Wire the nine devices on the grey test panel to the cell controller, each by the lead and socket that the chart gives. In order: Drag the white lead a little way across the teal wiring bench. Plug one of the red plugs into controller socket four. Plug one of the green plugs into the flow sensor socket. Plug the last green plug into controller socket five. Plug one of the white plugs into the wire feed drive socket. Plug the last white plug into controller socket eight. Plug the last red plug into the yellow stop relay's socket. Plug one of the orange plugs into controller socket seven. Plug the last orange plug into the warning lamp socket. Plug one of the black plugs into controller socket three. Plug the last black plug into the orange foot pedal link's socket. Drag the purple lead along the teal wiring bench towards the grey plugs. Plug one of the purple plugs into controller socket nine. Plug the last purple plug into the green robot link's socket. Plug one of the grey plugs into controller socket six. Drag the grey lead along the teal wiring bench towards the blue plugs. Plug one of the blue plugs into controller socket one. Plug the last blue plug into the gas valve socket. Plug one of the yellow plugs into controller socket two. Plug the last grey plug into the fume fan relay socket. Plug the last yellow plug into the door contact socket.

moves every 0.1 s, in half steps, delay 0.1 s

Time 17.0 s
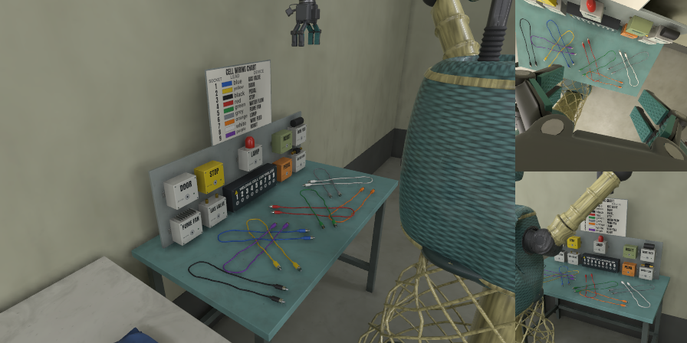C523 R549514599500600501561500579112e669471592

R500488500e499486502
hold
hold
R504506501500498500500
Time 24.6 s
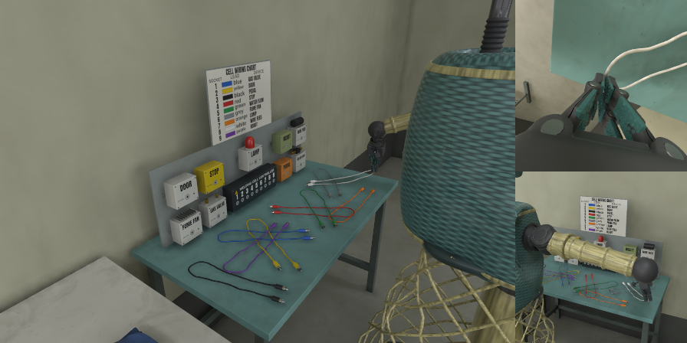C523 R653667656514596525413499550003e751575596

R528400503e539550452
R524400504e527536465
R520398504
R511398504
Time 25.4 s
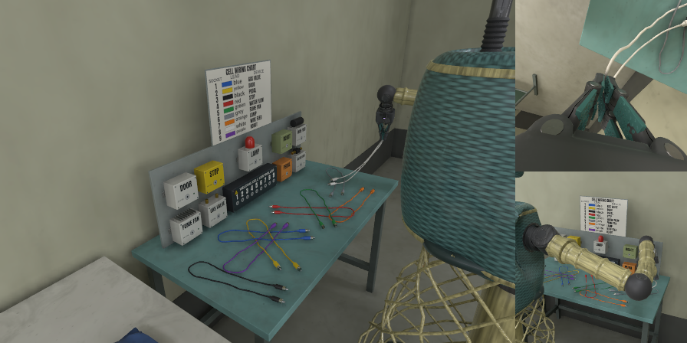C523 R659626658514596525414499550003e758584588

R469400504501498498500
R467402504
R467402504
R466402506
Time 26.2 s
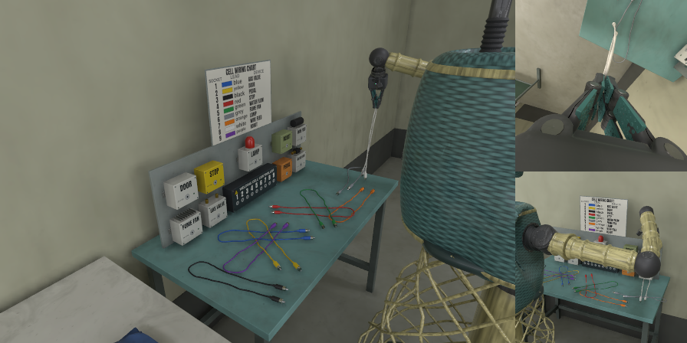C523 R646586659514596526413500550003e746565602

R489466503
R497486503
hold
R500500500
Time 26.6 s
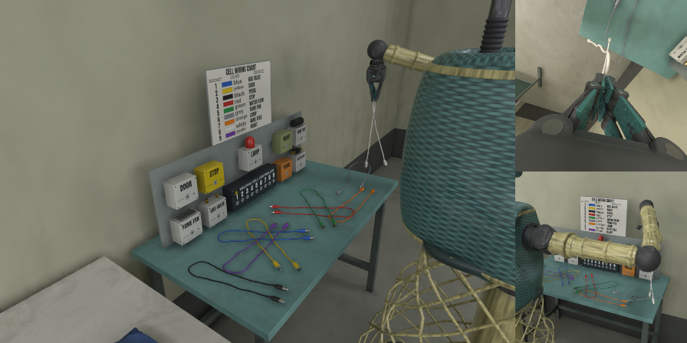C523 R644579660515596526413500550003e743560604

hold
R497496495
hold
R496496492
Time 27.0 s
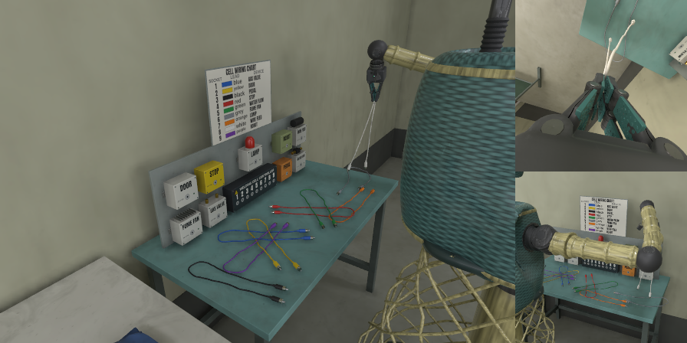C523 R645579660514596525413500550003e743560604

R496496492
R496496492
hold
hold
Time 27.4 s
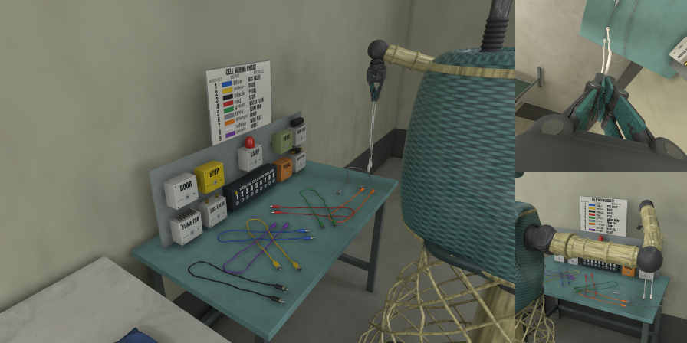C523 R644579660514596526413500549003e743560604

hold
hold
hold
hold
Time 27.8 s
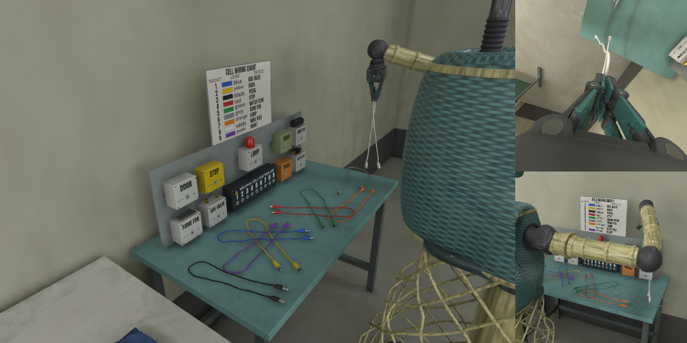C523 R644579659514596526413500549003e743560604

hold
hold
hold
hold
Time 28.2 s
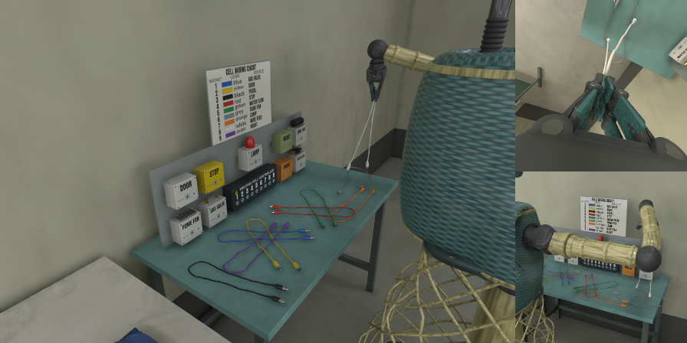C523 R644579659514596526413500550003e743560604

hold
hold
hold
hold
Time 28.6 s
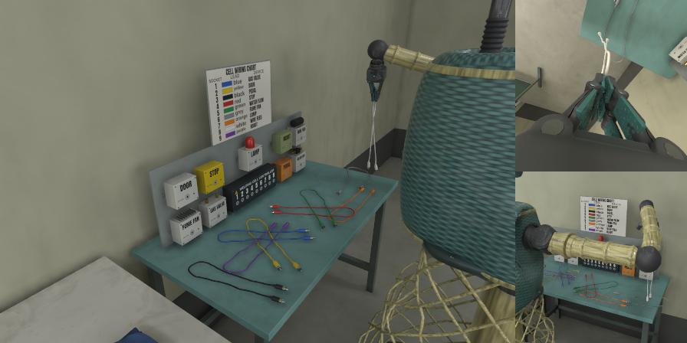C523 R644579660514596525413500550003e743561604

hold
hold
hold
hold
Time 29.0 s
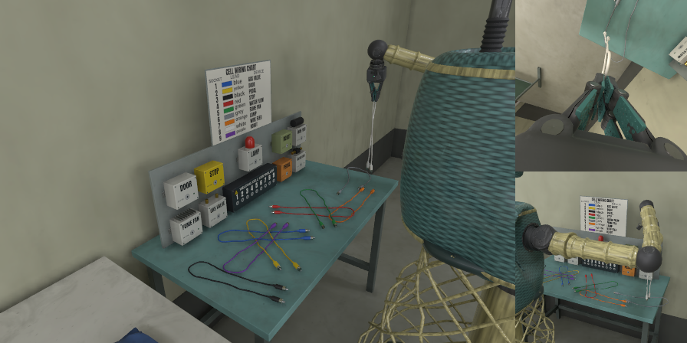C523 R644579660514596526413500550003e743560604

hold
hold
R499498497
hold
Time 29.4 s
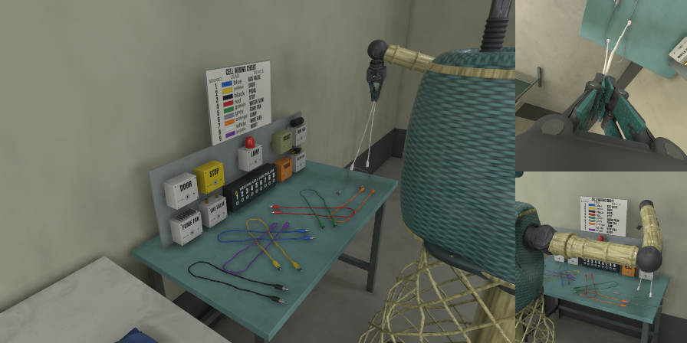C523 R644579659514596526413500550003e743560604

hold
hold
hold
hold
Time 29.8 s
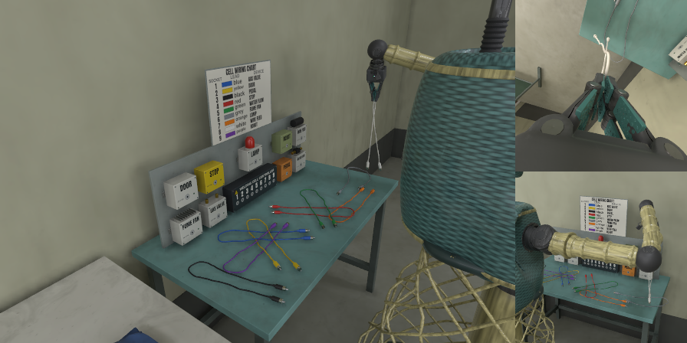C523 R644579659514596526413500550003e743560604

hold
hold
hold
hold
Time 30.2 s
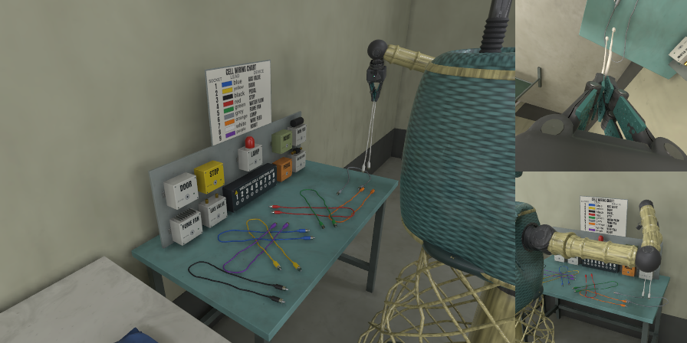C523 R644579659514596526413500550003e743560604

hold
hold
hold
hold
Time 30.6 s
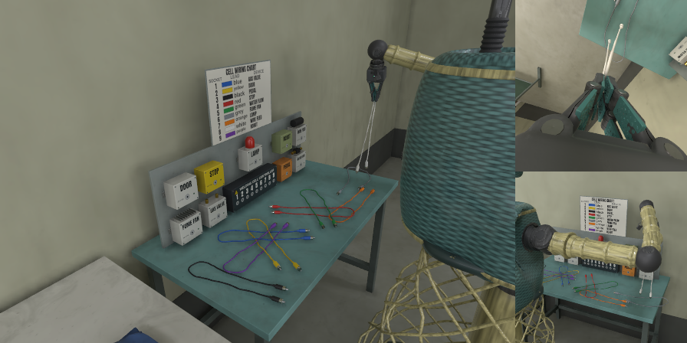C523 R644579660514596526413500550003e743560604

hold
hold
hold
hold
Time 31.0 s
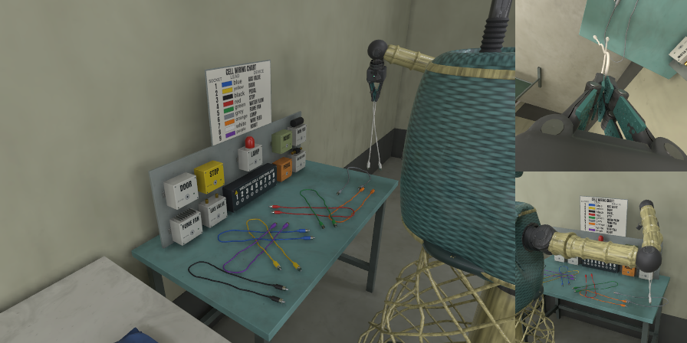C523 R644579659514596526413500550003e743560604

hold
hold
hold
hold
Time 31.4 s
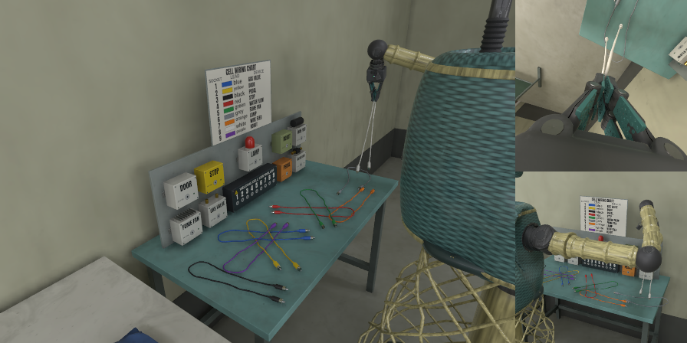C523 R644579659514596526413500550003e743560604

hold
hold
hold
hold
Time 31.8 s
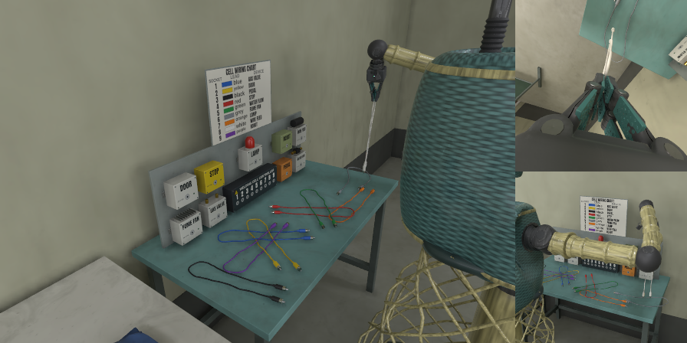C523 R644579659514596526413500550003e743560604

hold
hold
hold
hold
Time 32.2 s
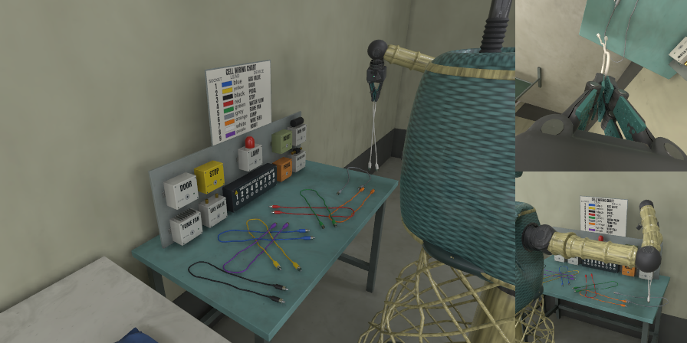C523 R644579659514596526413500550003e743561604

hold
hold
hold
hold
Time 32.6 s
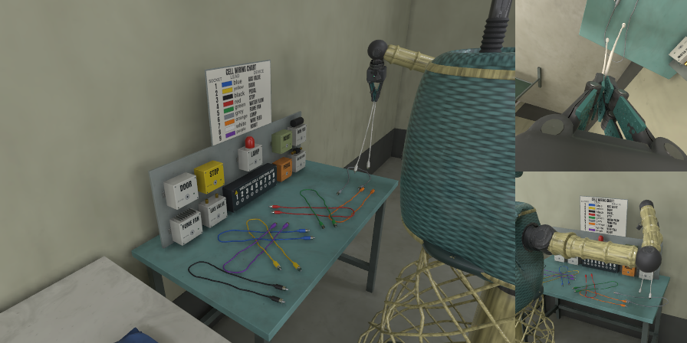C523 R644579659514596526413500550003e743560604

hold
hold
hold
hold
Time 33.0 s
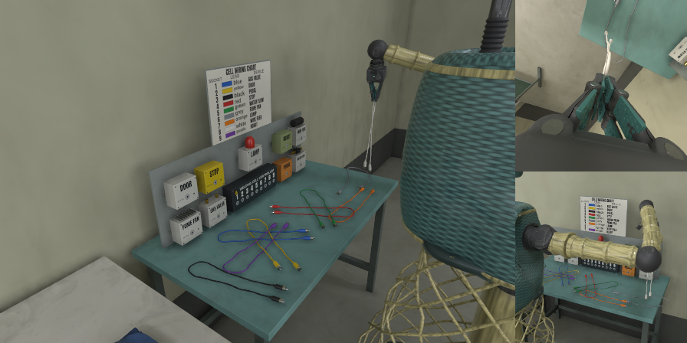C523 R644579659514596526413500550003e743560604

hold
hold
hold
hold
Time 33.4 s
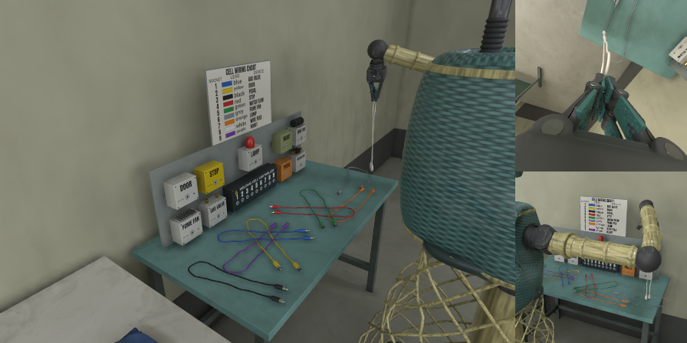C523 R644579659514596526413500550003e743560604

hold
hold
hold
hold
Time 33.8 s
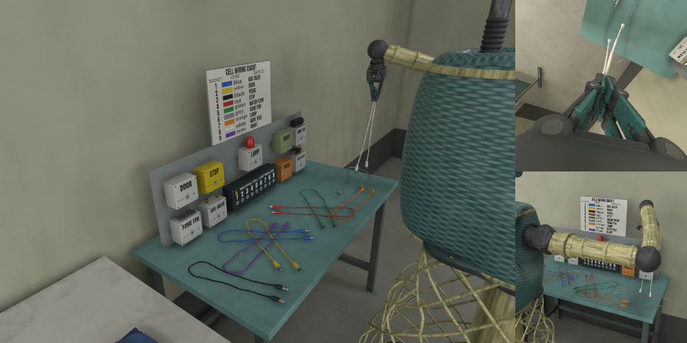C523 R644579659514596526413500550003e743560604

hold
hold
hold
hold
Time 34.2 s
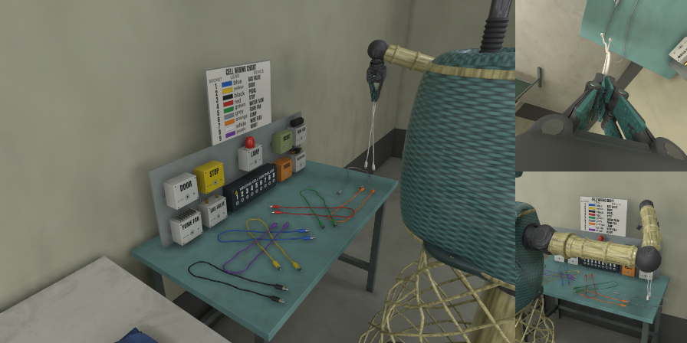C523 R644579659514596526413500550003e743560604

hold
hold
hold
hold
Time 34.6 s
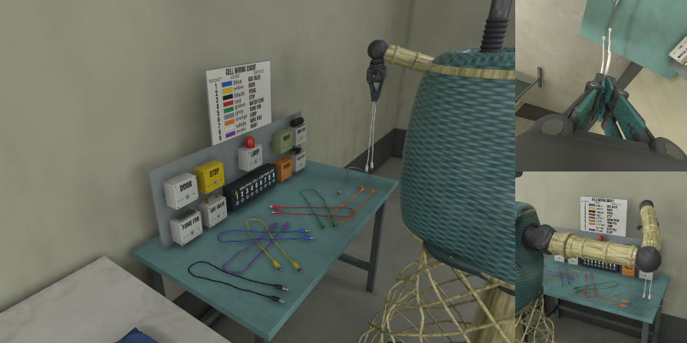C523 R644579659514596526413500550003e743560604

hold
hold
hold
hold
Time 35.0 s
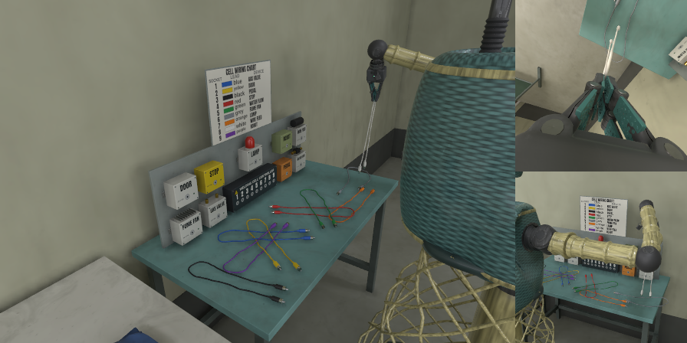C523 R644579659514596526413500550003e743560604

hold
hold
hold
hold
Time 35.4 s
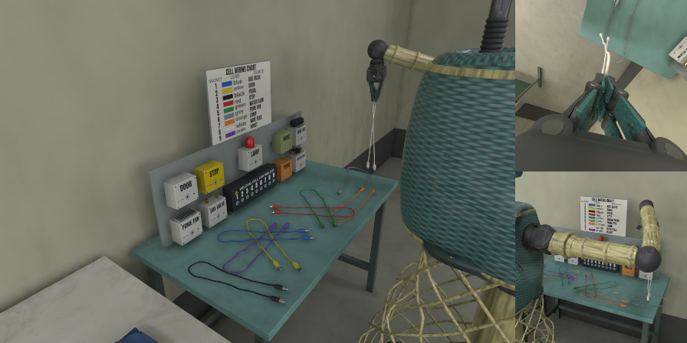C523 R644579659514596526413500550003e743560604

hold
hold
hold
hold
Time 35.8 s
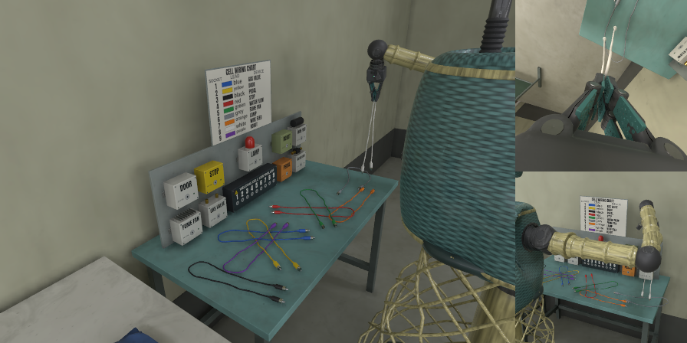C523 R644579659514596526413500550003e743560604

hold
hold
hold
hold
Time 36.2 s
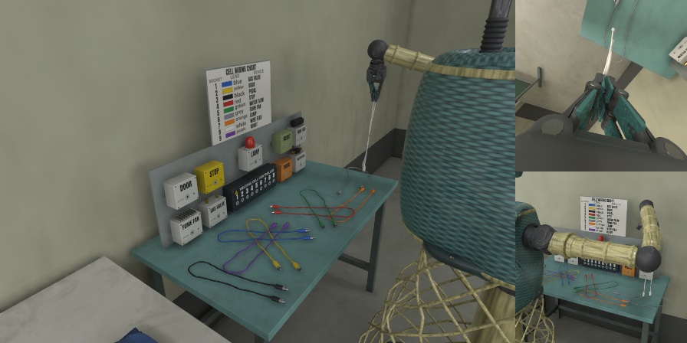C523 R644579659514596526413500550003e743560604

hold
hold
hold
hold
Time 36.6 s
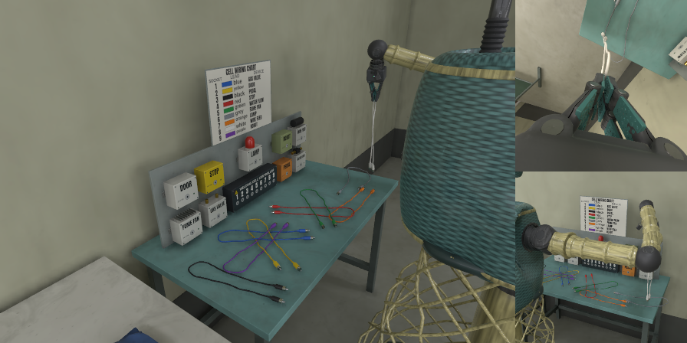C523 R644579659514596526413500550003e743560604

hold
hold
hold
hold
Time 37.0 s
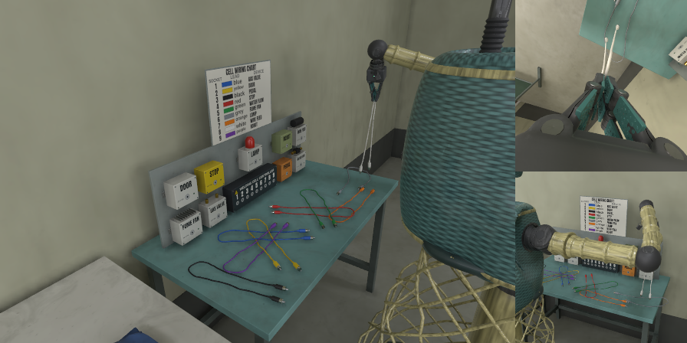C523 R644579659514596526413500550003e743560604

hold
hold
hold
hold
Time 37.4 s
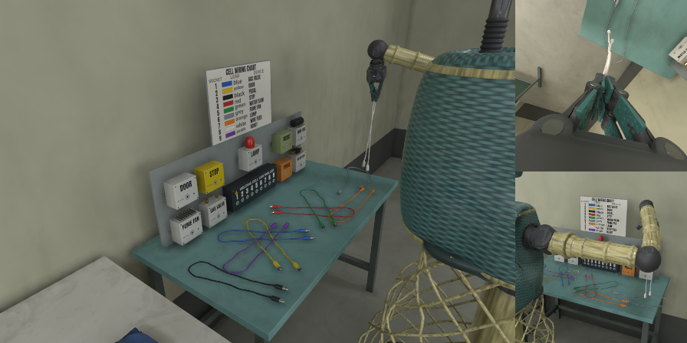C523 R644579659514596526413500550003e743560604

hold
hold
hold
hold
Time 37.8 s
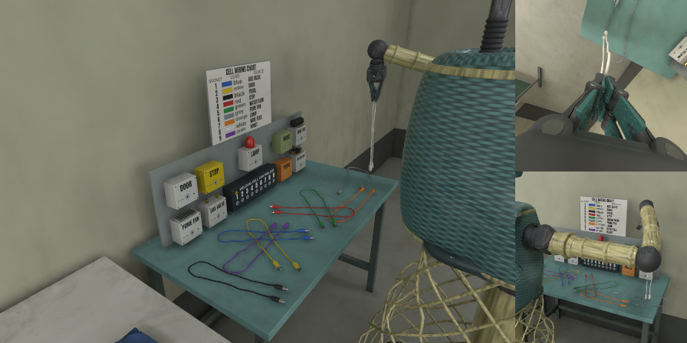C523 R644579659514596526413500550003e743560604

hold
hold
hold
hold
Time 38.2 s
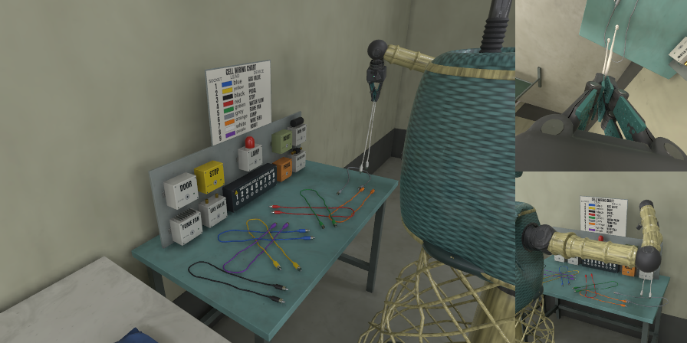C523 R644579659514596526413500550003e743560604

hold
hold
hold
hold
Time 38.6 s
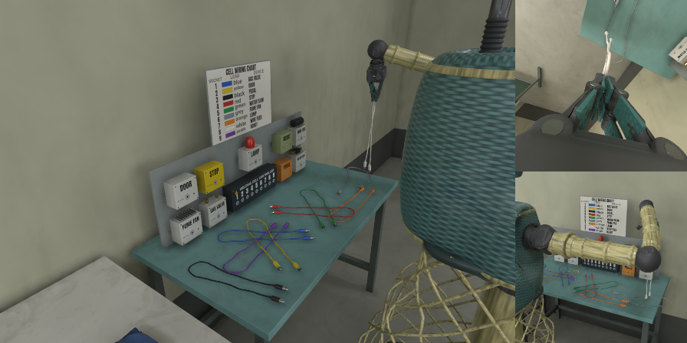C523 R644579659514596526413500550003e743560604

hold
hold
hold
hold
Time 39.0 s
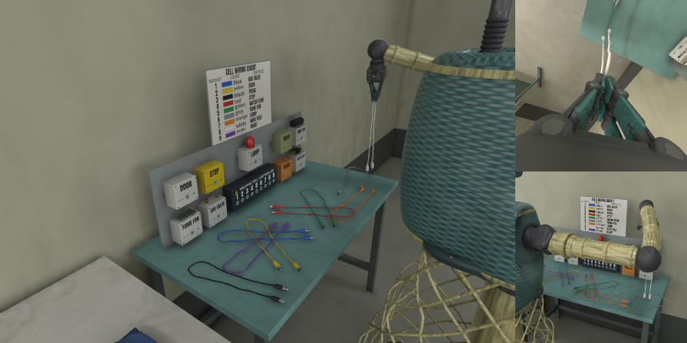C523 R644579659514596526413500550003e743560604

hold
hold
hold
hold
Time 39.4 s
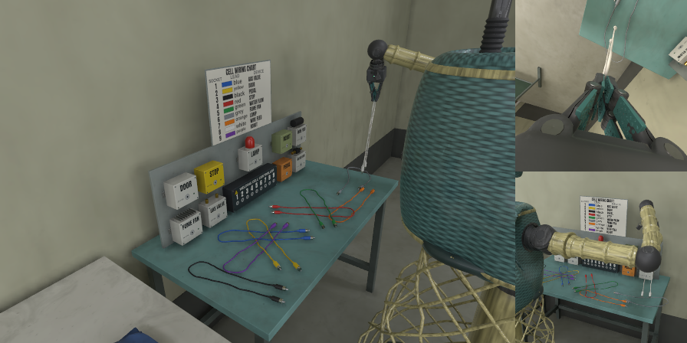C523 R644579659514596526413500550003e743560604

hold
hold
hold
hold
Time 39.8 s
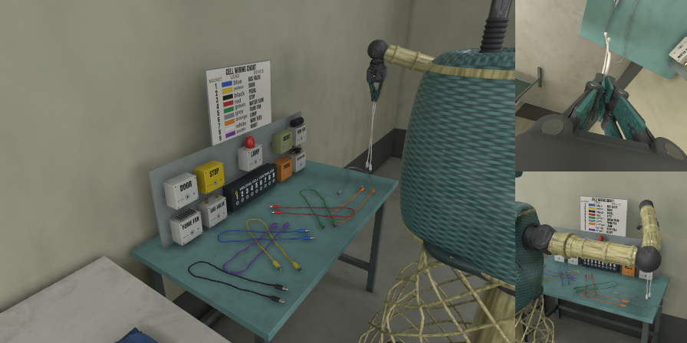C523 R644579659514596526413500550003e743560604

hold
hold
hold
R496498501
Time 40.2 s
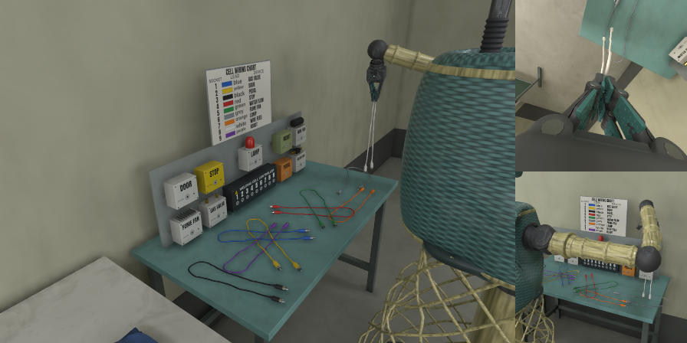C523 R644579659514596526413500550003e743560604

R490500505
R480502508
R472504514500502500500
R465506518
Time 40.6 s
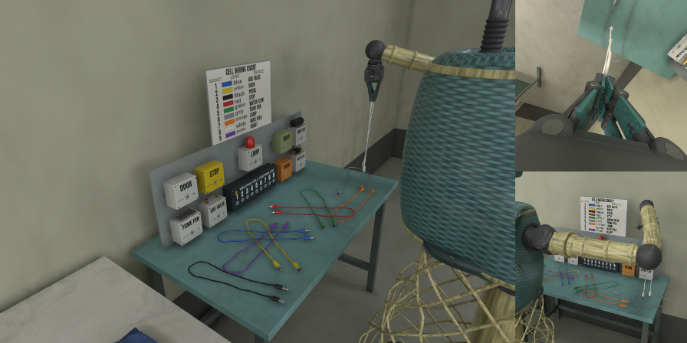C523 R641580661514596525413500550003e742558605

R459506520
R454506525
R449508527502502501500
R441512531
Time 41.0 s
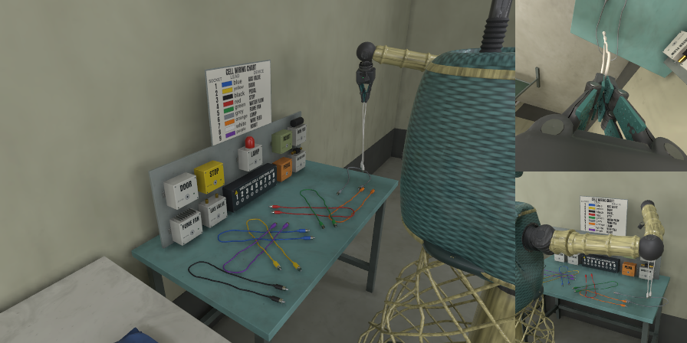C523 R632581667515596525414500551003e735550609

R434518535500502500500
R439530530500502500500
R450542523
R466546512501502503500
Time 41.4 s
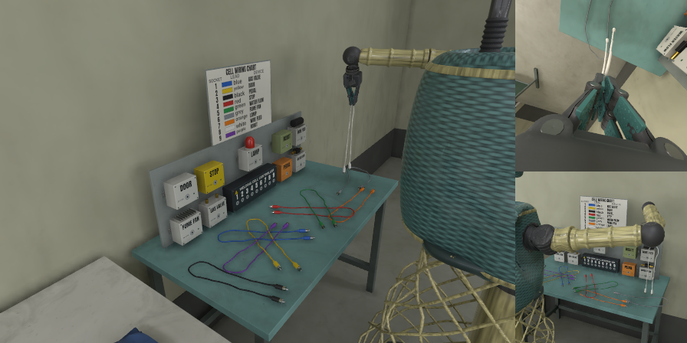C523 R620587674516596524415501552003e723539615

R479546506501502503500
R484548503501502503500
R489552503
R501564492500502500500
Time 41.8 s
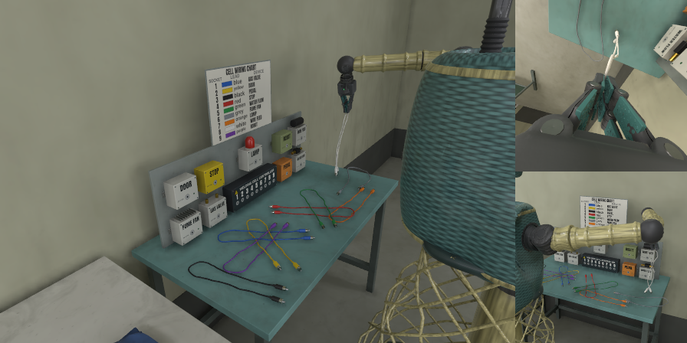C523 R614598676516596525416500554003e718537617

R515570480500504500500
R532572468
R544572462
R550572458500502500500
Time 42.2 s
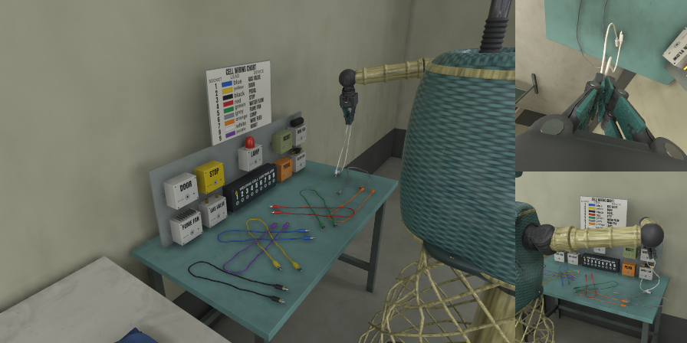C523 R619613671516596525417500555003e720541616

R550572458500504500500
R548570457
R548570457
R548568457500502500500
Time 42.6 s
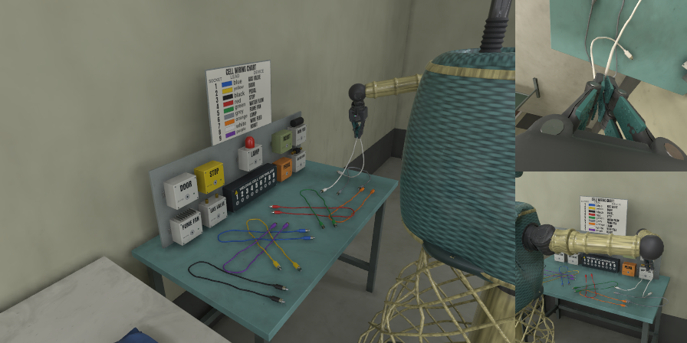C523 R630629663517595524417500556003e731551612

R550570458
R550572458500502500500
R549570460500502500500
R549570460500504500500
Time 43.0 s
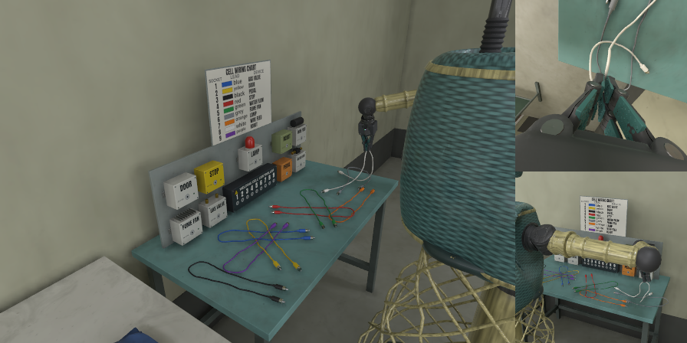C523 R642647653517595524418500558003e744564603

R548570459
R545570460
R542570463500502500500
R535568470
